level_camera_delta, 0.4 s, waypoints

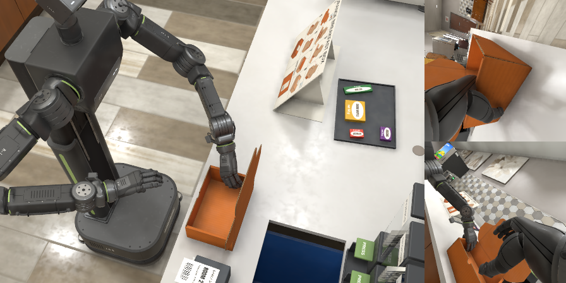R -226 1221 688, 60 76 24, 71 -65 29, 62, tips 13 2 105, 18 76 105, 4 77 105, -10 77 102, -23 78 91. L 34 1406 796, 48 86 -14, 29 0 96, 16, tips 12 -29 104, 17 -57 104, 3 -58 105, -11 -59 102, -23 -58 92. Base. Camera 2323, -3 83 56, 100 3 0

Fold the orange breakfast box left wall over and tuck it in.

R500500500500500500499t500500500i500500500m500500500r500501500l500500501 L495452507500500500556t501532500i500473502m500472500r500475500l500478497 B500500500
